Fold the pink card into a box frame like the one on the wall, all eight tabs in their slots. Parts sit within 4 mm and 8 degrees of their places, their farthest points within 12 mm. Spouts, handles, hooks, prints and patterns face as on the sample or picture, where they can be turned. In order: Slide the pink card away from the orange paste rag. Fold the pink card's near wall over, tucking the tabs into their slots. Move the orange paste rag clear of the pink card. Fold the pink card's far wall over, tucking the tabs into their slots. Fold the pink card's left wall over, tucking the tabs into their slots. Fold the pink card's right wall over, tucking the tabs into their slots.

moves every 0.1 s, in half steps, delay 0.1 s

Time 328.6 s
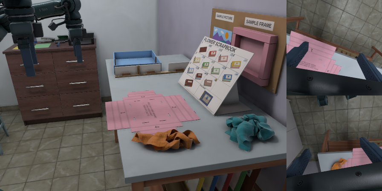C524 R422548408500600499465501594110e411508336 L430565496500600500466499594110e357523507

hold
R500496500 L500496500
R500484500e500484500 L500484500e500484500
R500468500e500466500 L500468500e500466500
R500454500e500456500 L500454500e500456500
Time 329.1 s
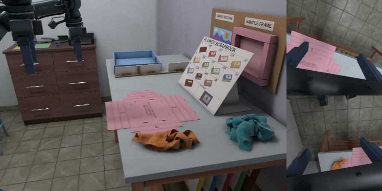C524 R423545408500600499465501594110e411506336 L430563496500600500466500594110e357522507

R500448500e499456501 L500448500e501454499
R500450500e499456501 L500450500e501456499
R500454500e499458501 L499454499e501456499
R500462500e500460500 L500462500e500460500
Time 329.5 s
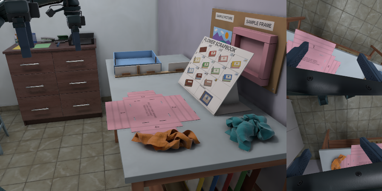C524 R422534408500600499465501594110e411497336 L430552496500600500466499594110e357512507

R499464501e500460500 L500464500e500462500
R500462500e501460499 L500462500e500460500
R500462500e501460499 L500462500e500460500
R500470500e503460497 L500470500e500462503
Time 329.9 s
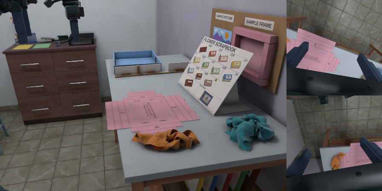C524 R422526408500600499465501594110e411488336 L430543496500600500466500594110e357504507

R500484500e503474497 L500484500e499476504
hold
hold
hold
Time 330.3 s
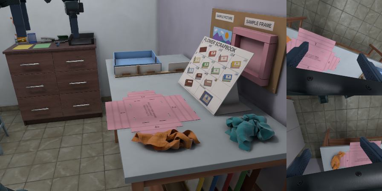C524 R422523408500600499465501594110e412482336 L430540496500600500466499594110e357498507

hold
hold
B501501500
R500500500 B505505499
B510509498
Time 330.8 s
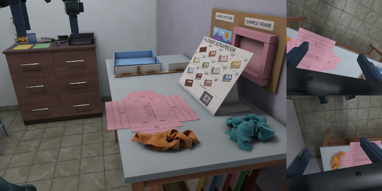C524 R422523408500600499465501594110e412482336 L430540496500600500466499594110e357498507

B515513497
B519518497
B523522496
B527525495
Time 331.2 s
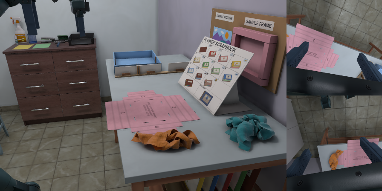C524 R427523416500600499466501594110e415482343 L436540503500600501467499594110e361498514

L501502501 B530527494
B533530494
B536533494
B538535494
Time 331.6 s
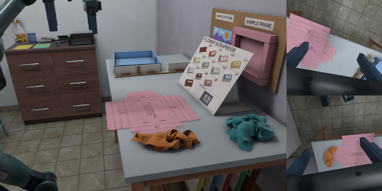C524 R436523431500600499468501595110e422482357 L446540518500600500469499595110e372498529

B540536493
B540536493
B540537492
B540538492
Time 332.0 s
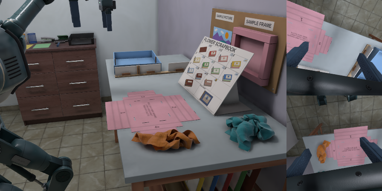C524 R448523449500600499470501595110e432482376 L460540537500600500471499596110e385498549

B540537493
B539536493
B537533493
B536532494
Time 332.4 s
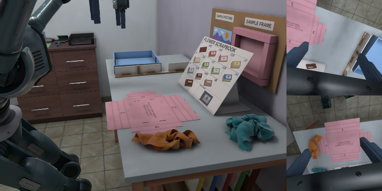C524 R460523468500600499472501596110e443482395 L474540555500600500473500596110e400498569

B532530495
B529527495
B526524495
B522520496
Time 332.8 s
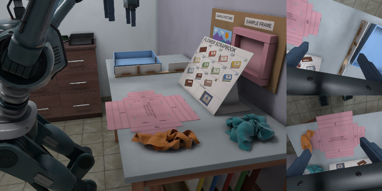C524 R470523483500600499474501596110e452482410 L485540570500600500474500597110e412498586

B518516497
B514513497
B509509498
B504504499
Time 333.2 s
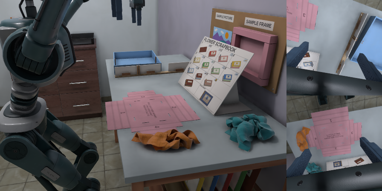C524 R475523490500600499474501597110e457482419 L491540576500600500475500597110e419498595

hold
hold
hold
hold
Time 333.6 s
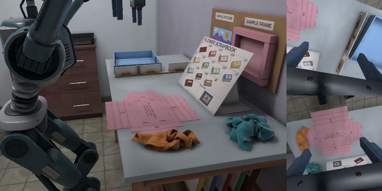C524 R476523491500600499475501597110e458482420 L492540577500600500475499597110e420498596

R508520483500516500460 L497518477500486500460
R516542460500530500460 L492538451500472500500
R523558444500536500460 L487552432500468500500
R524564440500536500460e497520442 L485558425500468500500
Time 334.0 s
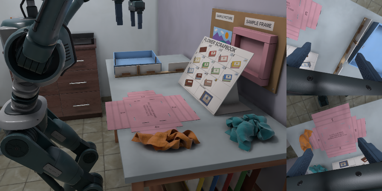C524 R478529485500600499489501599097e458484416 L491546570500600500463499593096e420498596

R524566440500536500460e496520444 L487560424500468500500e511490483
R525566439500536500460 L487558424500466500500e515488478
R527568437500536500460e513544440 L485558423499466499500e519490474
R525568439500534500460 L487560424499468499500e522492471
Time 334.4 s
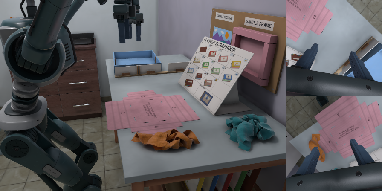C524 R483544472500600499516501599070e458489403 L487559554500600501441499581070e423496593

R525568439500534500500e511552445 L487560424500468500500e527492465
R525566439500536500500e510558443 L485560423499466501500e533492460
R525566439500536500500 L485560423497466500500e533494454
R525568439500536500500e499556449 L485560423499468499500
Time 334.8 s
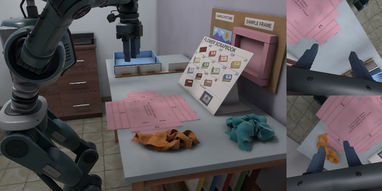C524 R489559459500600500542500591036e461500391 L484572537499600500423499563070e429495585

R524568440500534500500e500564450 L485560425500468500500
R525570439500536500500e499572452 L485562423500466500500
R525568439500536500500e493568458 L487562424499468499500
R524568440500536500500e488570458 L485562425499468499500
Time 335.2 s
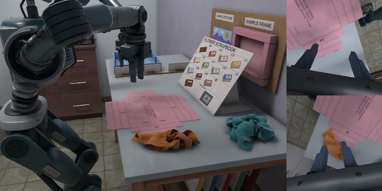C524 R494574445500600500565500576030e461514380 L481586520500600501409499542070e437494572

R524570440500534500500 L484562424499466501500
R525572441499534499500 L485564425499466501500
R526574444499536499500e484548476 L485566428499466499500
R521574449500536500500e484546479 L488568434499468499500e529530426
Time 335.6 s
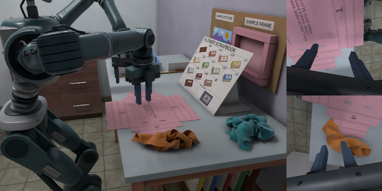C524 R500589432500600500583500556030e457527372 L478600504499600500402499519070e445497555

R516574457500536500500e488542483 L490570444500468500500e534544447
R513568471500534500500e494532492 L493568461500468500500e533552468
R508558486500536500500 L495560479499466499500e526546484
R503544494500534500500 L498546493499468499500e520536494
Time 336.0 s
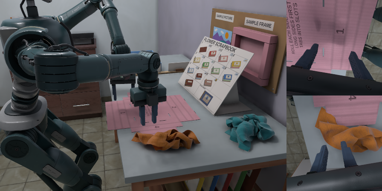C524 R503603425500600500594500535030e455536369 L476613494499600501400500497070e452506543

R500524500500520500500 L500524500500480500500e510518498
Le503506500
hold
L500500500
R500502500 L500502500
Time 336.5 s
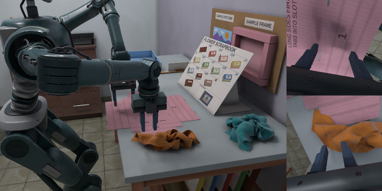C524 R503610424499600500598500519030e456537369 L476619493500600500402500482070e455510542

R500524500 L500512500
R500548500e506518503 L500520500499498499500e509518503
R500554500499502499500 L501526499e512524508
R500550500 L501524501500498500500e511526505
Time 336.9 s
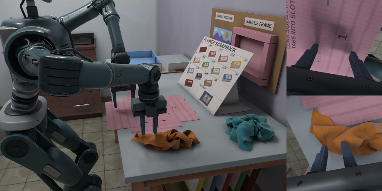C524 R503615424499600500598500520030e457539369 L476622493500600500402500482070e455512542

R500538500 L501522501e510524504
R500524500 L500520506e509520508
R500510500 L495514526e506518534
L490514551e504516559
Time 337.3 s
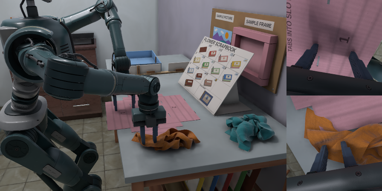C524 R503623424500600500598500519030e459541371 L476625493500600500402500481070e457517544

L488514571e497504561
R501500501 L485514582e490492560
L484514581e489504567
R501494501500500500540 L488514574e489518575
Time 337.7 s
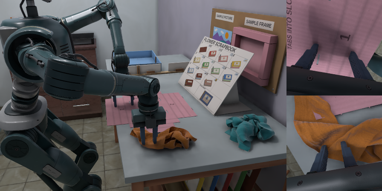C524 R503624424500600500598500519030e459541371 L473625505499600499402499481070e457517557

R501470501 L489514564e489524570
R503442506 L491512550e490522551
R508430524 L494502533e491508533
R514432549 L496490516
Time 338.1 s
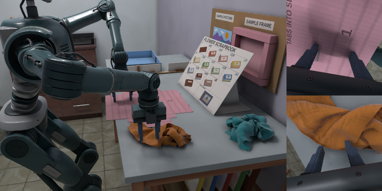C524 R503617424501600500598499519051e457540370 L471625517499600499402499481070e454521572

R522454573 L496484502501500496500
R526476586 L493486496
R526492591 L489492495501500496500
R526498594 L486492495501500496500
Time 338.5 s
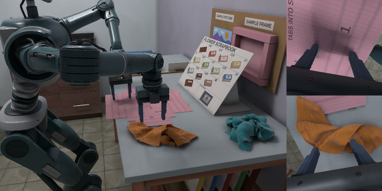C524 R508607439500600500598500519070e467535378 L470623519501600500402501481070e452519574

R526502594 L483490495501500496500
R528504596 L481490493501500496500
R528508593e547494584 L480490492501500496500
R529510594 L479490491501500496500
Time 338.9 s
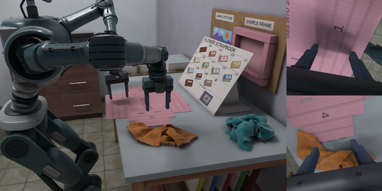C524 R514607459500600500598500519070e480533395 L466621517504600501402504481070e452516572

R529508594 L477494492500500497500
R528510593 L477500492500500497500
R528512593 L477502492501500496500
R528514593 L480502492501500496500
